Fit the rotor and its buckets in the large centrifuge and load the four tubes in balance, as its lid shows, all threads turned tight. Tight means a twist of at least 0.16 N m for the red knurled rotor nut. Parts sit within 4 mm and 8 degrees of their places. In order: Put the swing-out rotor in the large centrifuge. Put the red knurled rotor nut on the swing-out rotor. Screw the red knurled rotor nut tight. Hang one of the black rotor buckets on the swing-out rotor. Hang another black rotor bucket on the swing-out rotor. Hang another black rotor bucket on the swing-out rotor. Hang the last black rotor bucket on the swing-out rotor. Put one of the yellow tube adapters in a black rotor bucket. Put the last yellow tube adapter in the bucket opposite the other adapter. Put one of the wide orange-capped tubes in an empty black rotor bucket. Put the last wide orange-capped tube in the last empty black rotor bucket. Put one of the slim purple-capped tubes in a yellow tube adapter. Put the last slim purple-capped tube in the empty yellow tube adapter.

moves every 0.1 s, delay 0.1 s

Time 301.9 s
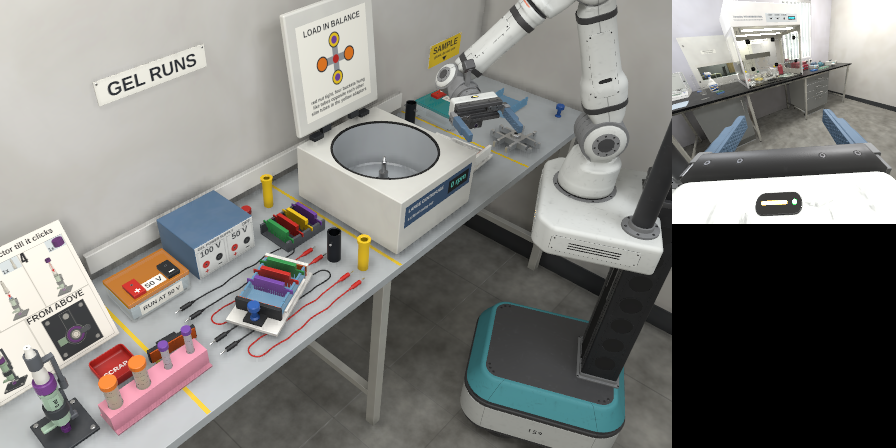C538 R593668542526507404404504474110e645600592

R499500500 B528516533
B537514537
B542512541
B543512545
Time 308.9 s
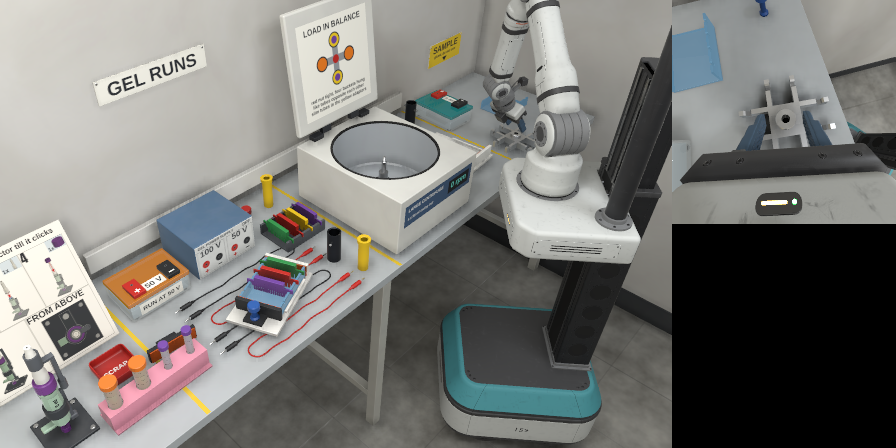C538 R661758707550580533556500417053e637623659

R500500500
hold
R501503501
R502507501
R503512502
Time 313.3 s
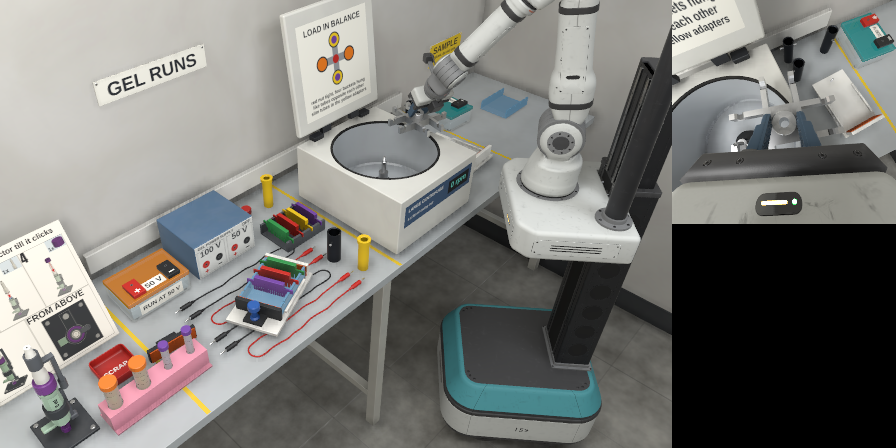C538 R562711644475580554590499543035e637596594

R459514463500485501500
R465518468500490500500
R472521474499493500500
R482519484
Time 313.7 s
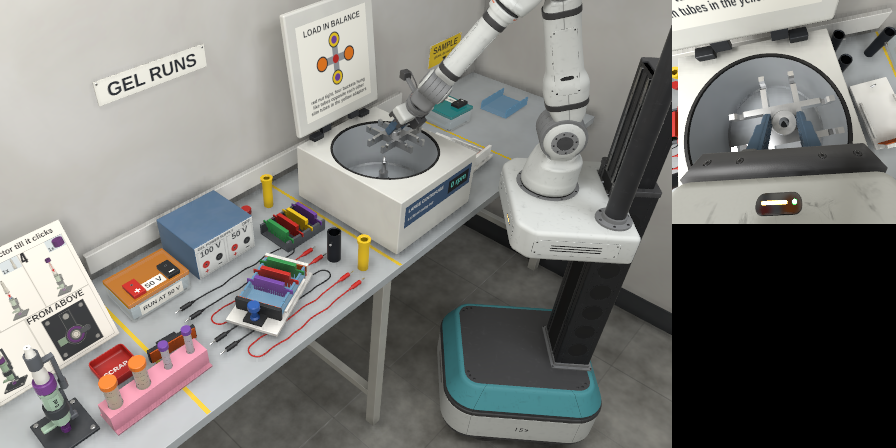C538 R545717629464580548579499561035e624598594

R492515492
R498507497
R500502499
hold
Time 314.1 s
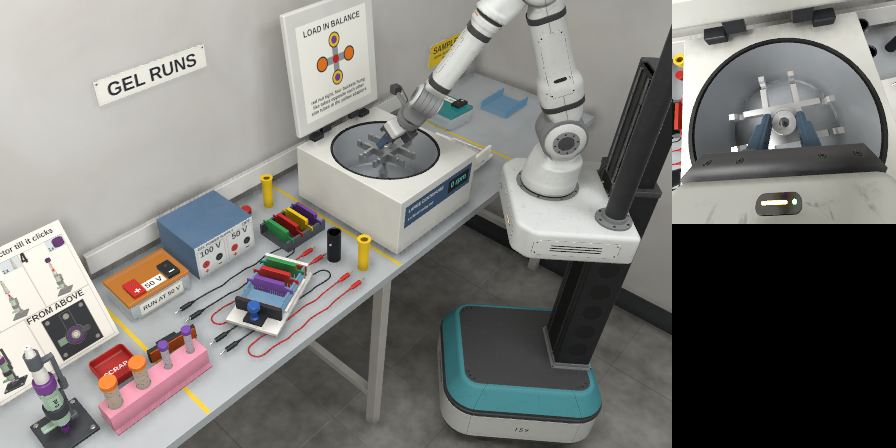C538 R539724625462580546577500564035e616601593

hold
R498500502501500500500
R496503503
R497508502
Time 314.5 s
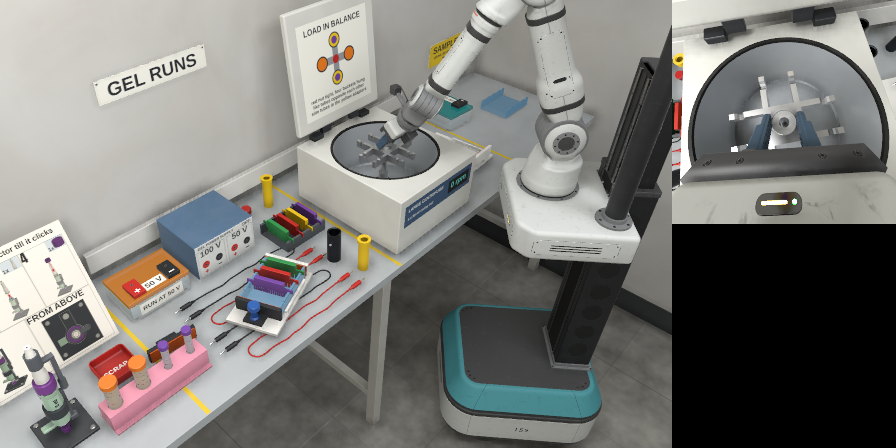C538 R539724625462580547577500564035e615601593

R499512501
R501517500
R501522499
R501523499
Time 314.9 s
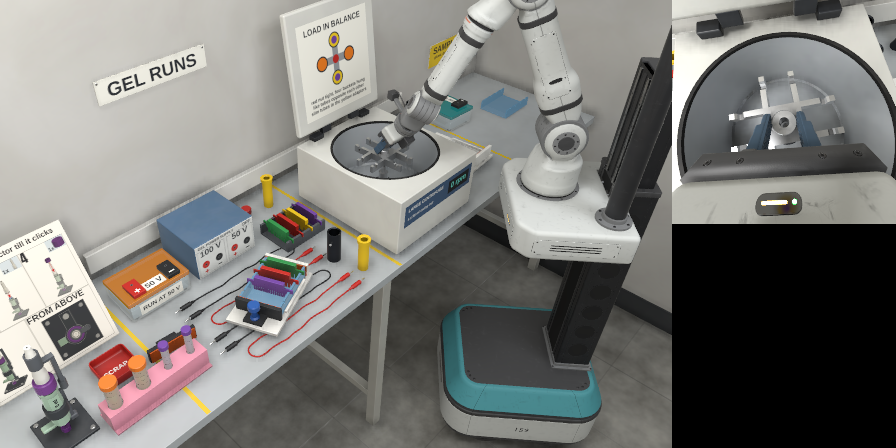C538 R538731626462580547577499564035e606605594

R500521499
R499516500
R499510500
hold
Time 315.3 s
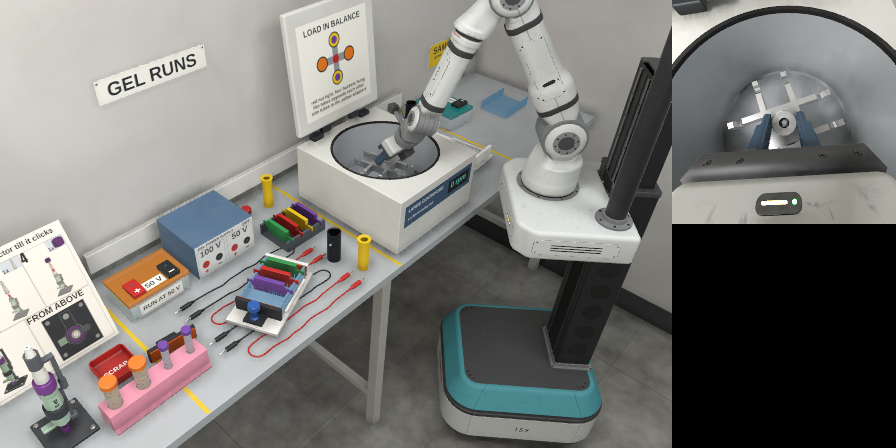C538 R539738626462580547577499564034e601608595

hold
R499500500500503500500
R499500500500506500500
R499500500500507500500
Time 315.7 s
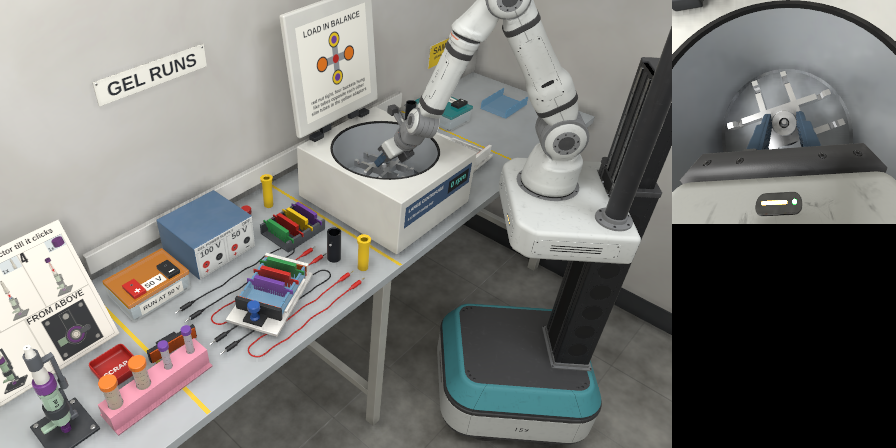C538 R539739626463580548578500562034e599608595

R499500500500507500500
R499500500500507500500
R499500500500506500500
hold
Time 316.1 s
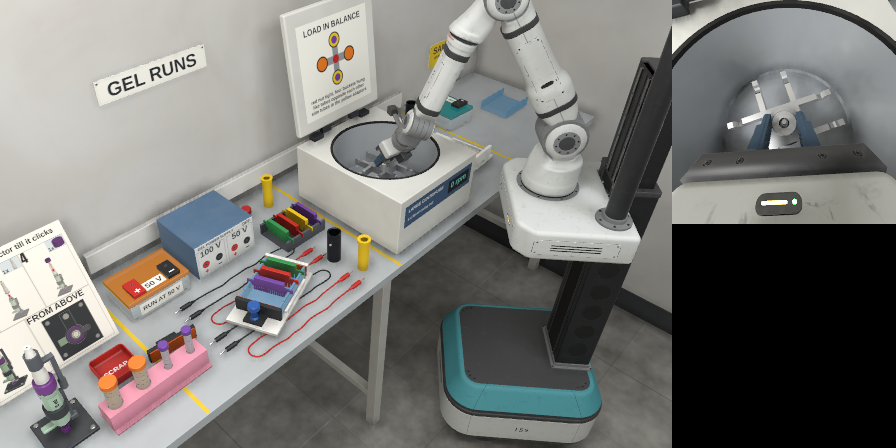C538 R539739626468580551585500553034e598609594

R499500500500501500500
hold
hold
R499501500500500500512
R499500500
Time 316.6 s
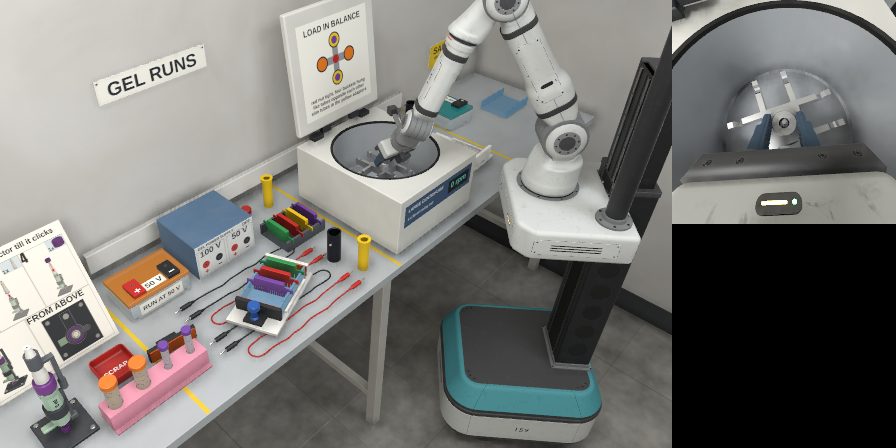C538 R539739626470580552586500551034e598609593

hold
R499499500
R500498500
R500497500
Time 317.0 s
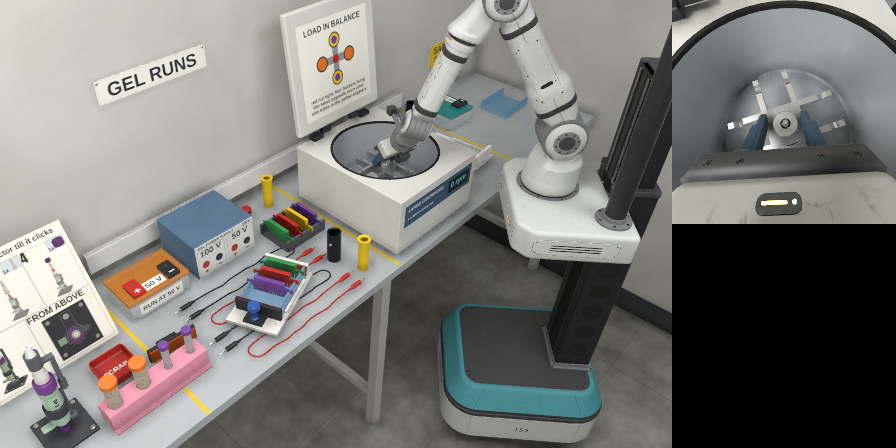C538 R538739626470580552586500551046e598609593

R500492500
R498485500500500500503
R489475497
R477468494
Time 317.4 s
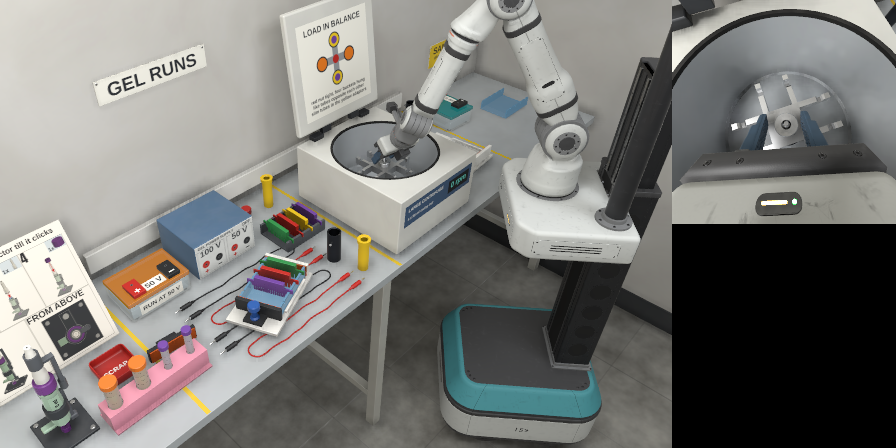C538 R538736626470580552586500551049e601608593

R463469491501499501500
R454474488501498501500
R448481486501497500500
R446486485500496500500
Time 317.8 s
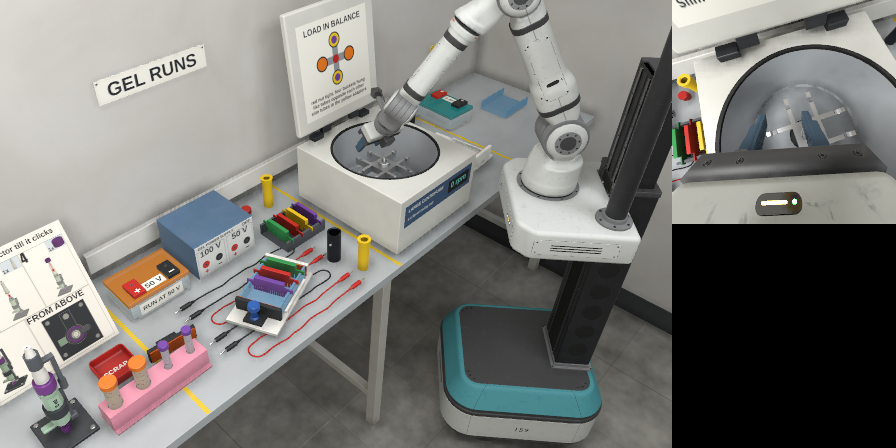C538 R524723622468579552585500552049e603606591

R446491485500497501500
R446494485501497501500
R446498484501497501500
R446501484501496501500
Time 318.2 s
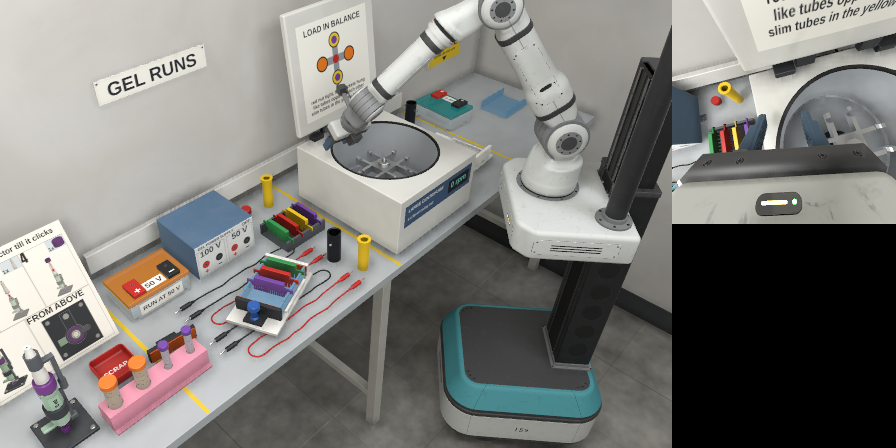C538 R501719616466579551583499556049e592613588

R446504483501496501500
R446507483501497501500
R446511484500497502500
R447515485500497502500
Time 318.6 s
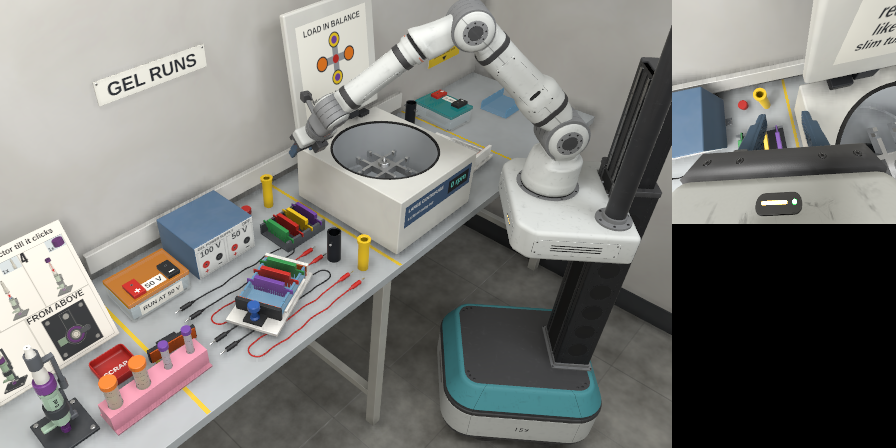C538 R475721608463578550580499560049e574630584

R450520488501497501500
R452527490501496501500
R456535495501496501500
R462540499500497502500
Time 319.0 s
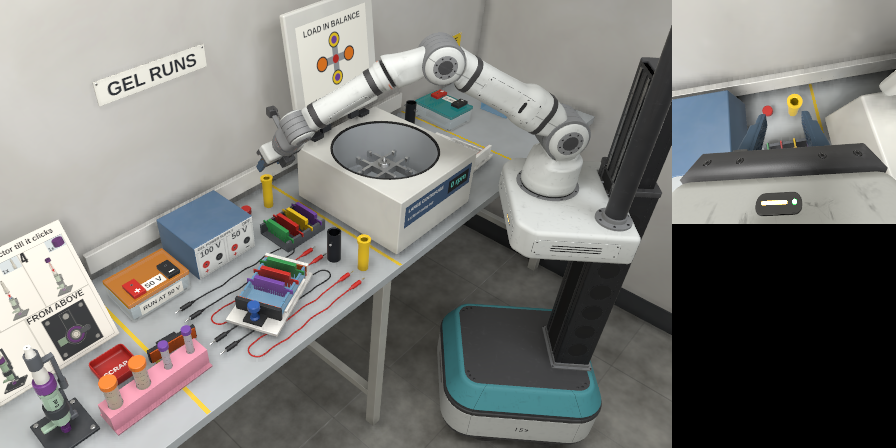C538 R456729603461578549578499563049e563645582

R468545504500497502500
R473547508501497501500
R480545509501498501500
R486538509
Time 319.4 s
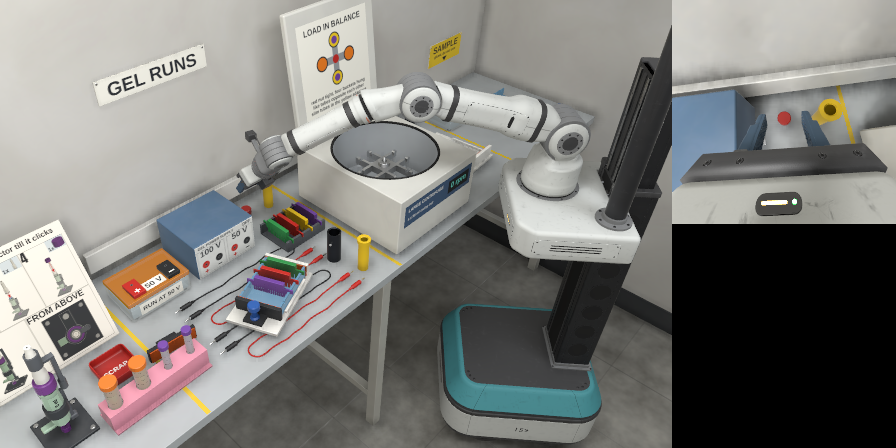C538 R440750604458577548575499567049e552675583

R492526507500499501500
R496517506
R498508503
hold
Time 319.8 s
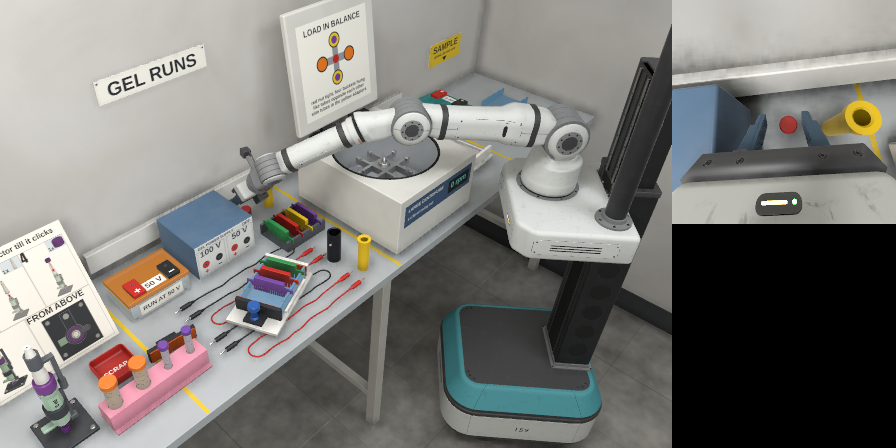C538 R437760607457577547574500567049e550684584

hold
hold
hold
R503504499499500499500
R505508499497500497500
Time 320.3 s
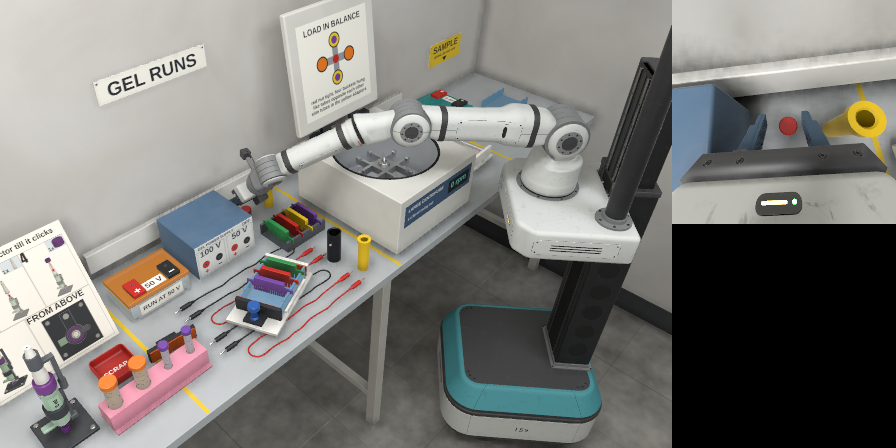C538 R437761607457577547574500567049e550685585

R504512500497500497500
R501515502
R499515502
R499512503499500500460
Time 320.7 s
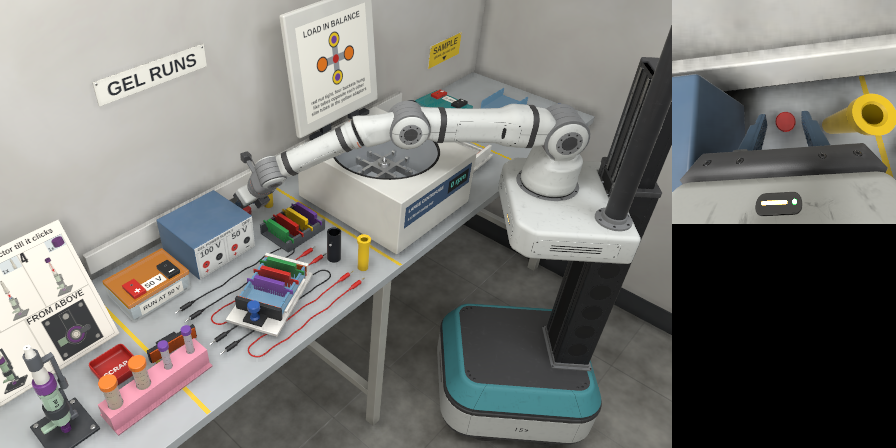C538 R438765607459579545574500567049e550688585

R499506502499500500460
R499503501500500500460
R499501500500500500460
R500500500500500500461
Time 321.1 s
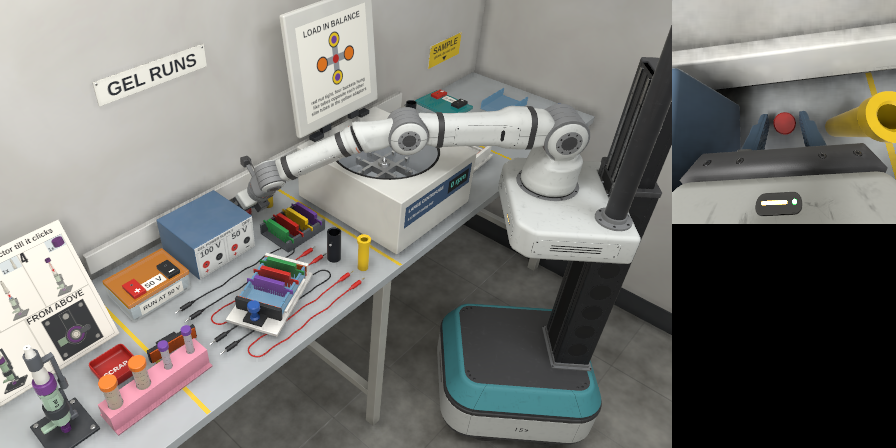C538 R438769608459580544574500567039e549692586

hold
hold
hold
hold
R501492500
